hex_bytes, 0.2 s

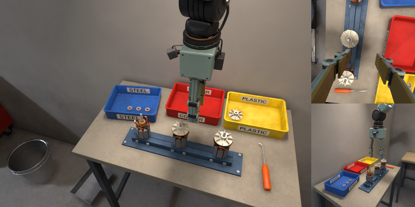R 100 511 500, 2 100 2, 33 -2 94, 70. Base. Camera 701, -4 69 72, 100 6 0

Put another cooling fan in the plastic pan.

92668D888800800800998800800800
